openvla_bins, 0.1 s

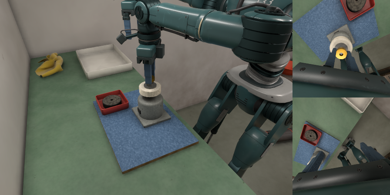R -48 -271 819, 4 83 56, 33 -54 77, 110. L 13 -67 665, 3 83 56, 29 -55 79, 29. Base. Camera 489, -3 -83 -56

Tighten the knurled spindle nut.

128 128 128 128 128 128 255 128 128 128 128 128 128 2 128 128 128
